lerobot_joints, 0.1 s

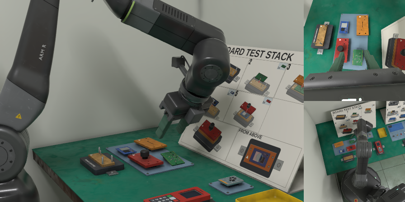R joints 48 29 88 35 84 54, 371 -238 87, 24 59 -77, 92 -39 -1, 51. Torso joints 324. Camera -600 -779 392, 84 51 -20, 51 -86 -4
{"j1.pos": 48.3, "j2.pos": 29.3, "j3.pos": 88.2, "j4.pos": 35.2, "j5.pos": 83.7, "j6.pos": 53.8, "grip.pos": 46, "t1.pos": 324.4}

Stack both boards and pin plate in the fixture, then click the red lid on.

{"j1.pos": 48.7, "j2.pos": 28.5, "j3.pos": 90.0, "j4.pos": 38.5, "j5.pos": 78.3, "j6.pos": 57.2, "grip.pos": 46, "t1.pos": 324.4}
